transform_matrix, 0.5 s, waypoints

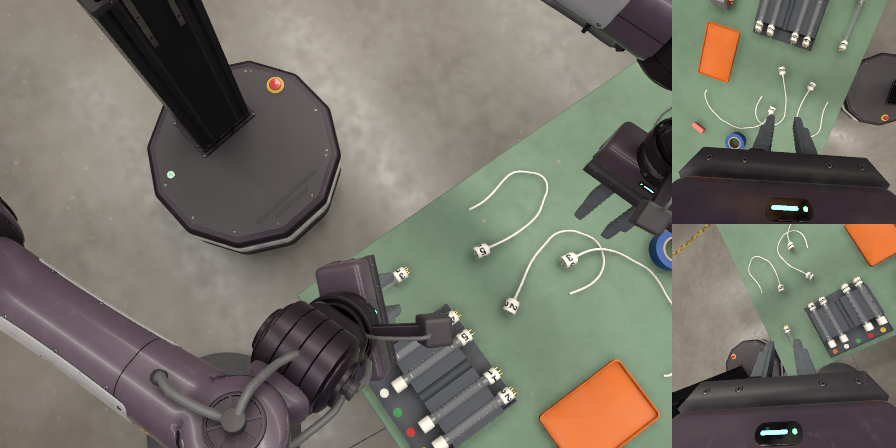R 512 -57 197, 8 45 -89, 85 -50 -18, 26. L 618 190 192, 13 -23 -96, -99 -10 -11, 26. Camera 486 -112 785, -12 12 -99, 68 73 0
right matrix: 0.522 0.849 0.081 0.512 0.739 -0.498 0.454 -0.057 0.426 -0.177 -0.887 0.197; gripper: 0.026
left matrix: 0.068 -0.989 0.131 0.618 -0.968 -0.097 -0.231 0.190 0.242 -0.111 -0.964 0.192; gripper: 0.026

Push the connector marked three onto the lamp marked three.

right matrix: 0.237 0.969 -0.065 0.520 0.810 -0.160 0.563 -0.011 0.536 -0.187 -0.824 0.212
left matrix: -0.336 -0.937 0.095 0.668 -0.907 0.294 -0.301 0.216 0.254 -0.188 -0.949 0.208
